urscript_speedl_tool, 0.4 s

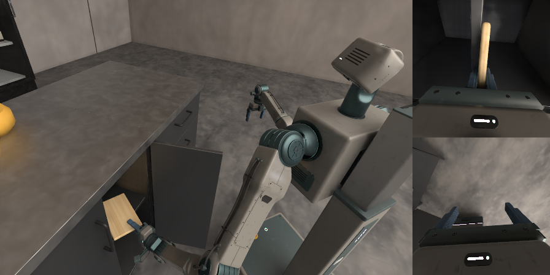R 406 755 1333, 0 100 0, 90 0 45, 110. L -255 944 605, -82 0 58, 0 -100 0, 14. Camera 951, 6 58 81, 100 -10 0

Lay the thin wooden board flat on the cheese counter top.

speedl(in_tool([0.000, 0.000, 0.000, 0.00, 0.00, 0.00]), a=5) # right
rq_move(0) # right
speedl(in_tool([-0.016, 0.042, -0.052, 0.00, 0.12, -0.01]), a=5) # left
rq_move(255) # left
